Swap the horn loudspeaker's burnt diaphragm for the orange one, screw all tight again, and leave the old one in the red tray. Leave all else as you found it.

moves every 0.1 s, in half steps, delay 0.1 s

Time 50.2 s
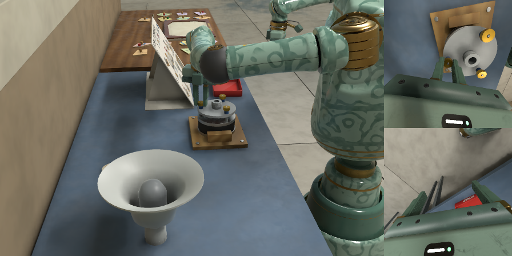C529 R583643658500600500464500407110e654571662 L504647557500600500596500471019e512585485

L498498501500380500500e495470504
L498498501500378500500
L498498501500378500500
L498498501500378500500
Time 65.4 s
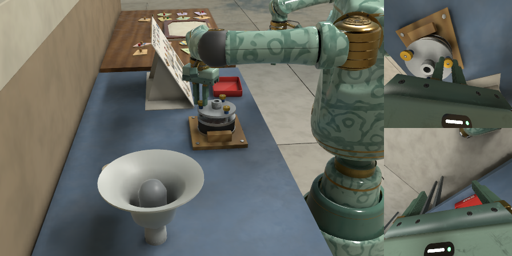C529 R584643658500600500464500407110e654571662 L504646557500600500404500528020e511573486

L499498496497372499500
L499498496499372498500e502462510
L499498498499372498500
L499498498499372498500
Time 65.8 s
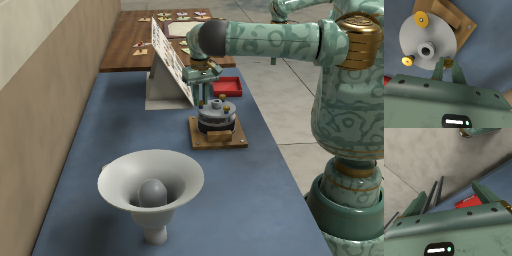C529 R583643658500600500464500407110e654571662 L504646557500600500418500442020e512566489

L499498498499372498500
L499498498499374498500
L499498498499376498500
L499498498499376498500
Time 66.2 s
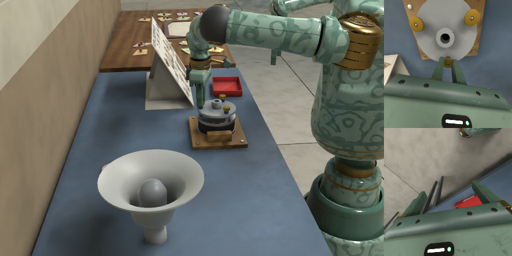C529 R583643658500600500464500407110e654571662 L504646557500600500496500400020e513560491

L499498498499376498500e513458521
L499498498499376498500
L499498498497378499500
L502498499497386499500e518464529
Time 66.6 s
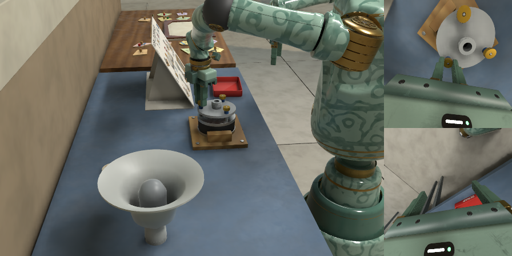C529 R584643658500600500464500407110e654571662 L503646557500600501575500434020e515552496

Re500500500 L504500500497398499500e542436561
L500498500500434500500e542444561
hold
L500498500498496501500
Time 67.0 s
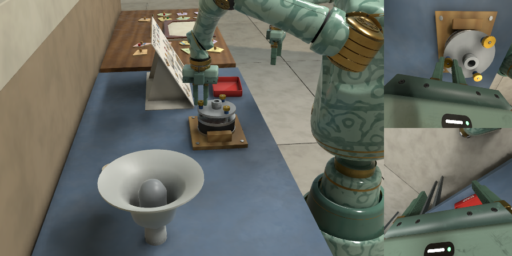C529 R584643658500600500464500407110e654572662 L503646556500600500599500488019e522543504

hold
hold
L500498500500500500519
hold
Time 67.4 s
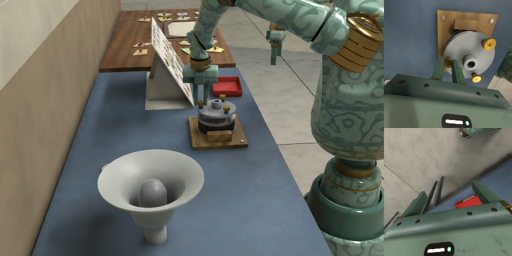C529 R583643658500600500464500407110e654571662 L503646557500600500599500489024e522543505

hold
hold
L502500499500506500500
L502500499500546500500e483520479
Re499500498 L501500497501592502500e466544453
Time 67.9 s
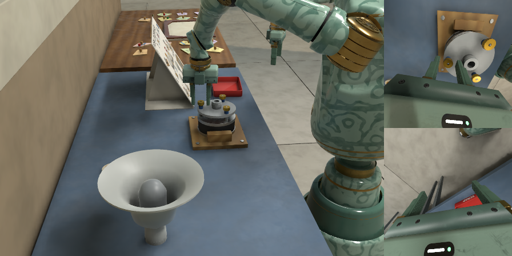C529 R583643658500600500464500407110e654572662 L503646557500600500599500484038e521544503

L499500496501618502500
L497500499501622502500e471556454
L500500500501624502500
L499500498501624502500
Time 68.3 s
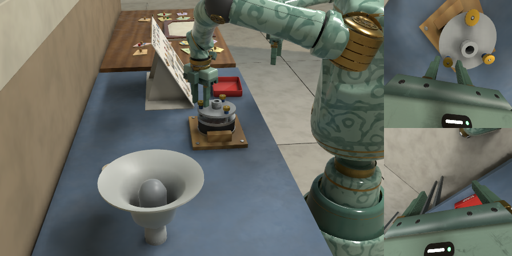C529 R583643658500600500464500407110e654571662 L503646557500600500554500416038e514555493

L499498498500624500500
L500498500500622500500
L502500499501624502500
L502500499501624502500
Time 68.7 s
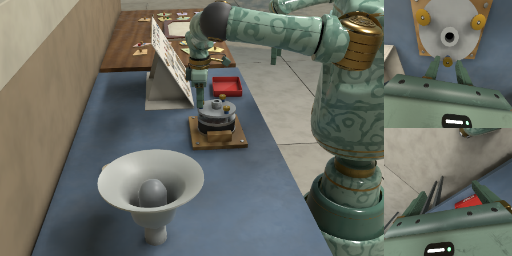C529 R583643658500600500464500407110e654571662 L503646557500600500469500405038e512563489

L502500499500624500500
L500500500500624500500
L500500500501624502500
L500500500501624502500
